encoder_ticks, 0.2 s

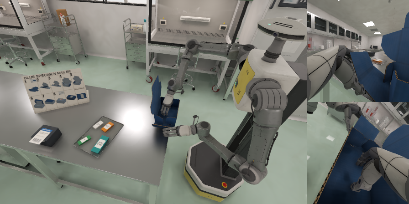R joints 80 37 -121 98 11 -3 68, 541 9 29, 1 5 -100, 18 98 5, 64, tips 11 7 134, 24 84 135, 7 91 135, -11 94 131. L joints -12 27 -40 112 -72 -62 131, 487 231 78, 82 -10 -57, -45 -72 -53, 94, tips 9 7 132, 25 -104 135, 7 -103 135, -12 -104 132. Torso joints 783. Base. Camera 427 873 894, 20 -72 -66, -96 -29 3
2955,2474,675,3164,2169,2013,2819,64,11,7,134,24,84,135,7,91,135,-11,94,131,1909,2352,1589,3318,1231,1345,3539,94,9,7,132,25,-104,135,7,-103,135,-12,-104,132,783,0,0,2048

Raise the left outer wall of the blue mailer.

2967,2442,640,3147,2185,2009,2826,75,11,8,134,26,98,137,8,103,137,-11,94,131,1937,2363,1564,3336,1244,1352,3466,94,10,6,132,25,-103,135,7,-103,135,-12,-104,132,782,0,0,2048
